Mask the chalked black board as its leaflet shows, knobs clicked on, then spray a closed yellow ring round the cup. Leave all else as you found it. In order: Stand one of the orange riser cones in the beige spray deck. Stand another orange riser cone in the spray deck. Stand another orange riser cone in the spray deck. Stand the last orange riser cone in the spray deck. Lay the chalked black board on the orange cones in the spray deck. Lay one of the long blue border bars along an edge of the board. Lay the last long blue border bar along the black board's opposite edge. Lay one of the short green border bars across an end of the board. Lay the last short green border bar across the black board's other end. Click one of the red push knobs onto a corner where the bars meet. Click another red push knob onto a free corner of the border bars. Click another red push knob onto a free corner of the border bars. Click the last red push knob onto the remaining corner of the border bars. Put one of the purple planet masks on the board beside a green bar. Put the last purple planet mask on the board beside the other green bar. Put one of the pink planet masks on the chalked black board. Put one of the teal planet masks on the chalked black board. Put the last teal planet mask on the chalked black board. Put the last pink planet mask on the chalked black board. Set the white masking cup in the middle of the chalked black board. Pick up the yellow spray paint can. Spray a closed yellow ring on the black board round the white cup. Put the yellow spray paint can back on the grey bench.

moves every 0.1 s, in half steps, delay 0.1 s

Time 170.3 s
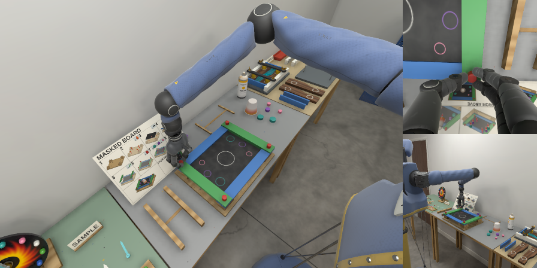C549 R462696380500600499430499429007t500485676i515514678m485516678e549564423

Rm500490496
hold
hold
R502504496t500517493i500486495m500486495
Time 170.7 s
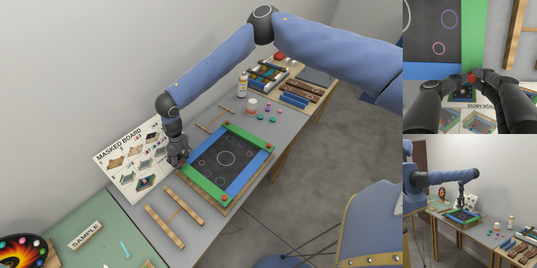C549 R462698380500600499430499429007t500485676i515514678m485516677e549565423

R501510497t500521490i500483493m500483493
R501514497t500523488i500482492m500482492
R501520497t500526486i500480491m500480491
R501526497t500529483i500477489m500478490e493514497
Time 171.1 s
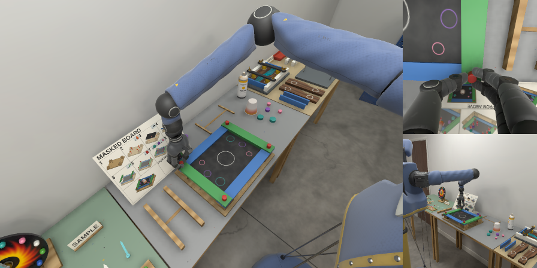C549 R462699380499600499430499429005t500486675i515513677m485515677e549566423

R501530497t500530483i500476489m500477490
R501528497
R501528497
hold
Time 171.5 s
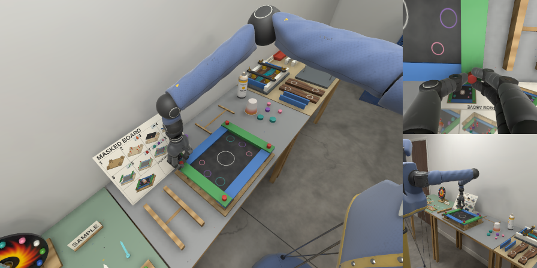C549 R462699380499600499430499429005t500486675i515512676m485514676e549566423

hold
R501518497
R501508497
R501500497
R501492497
R500492496
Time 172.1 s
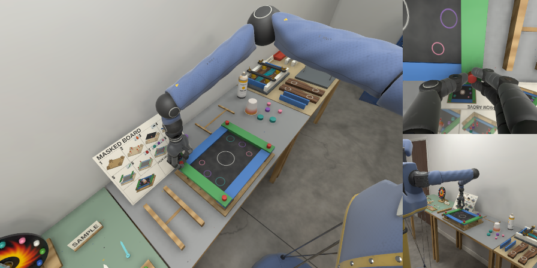C549 R462699380499600499430499429005t500486675i515513676m485514676e549566423

R500492496
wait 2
Rt500516493i500488495m500488495
Rt500500499i500499500m500499500
Rt500499500i500501500m500501500
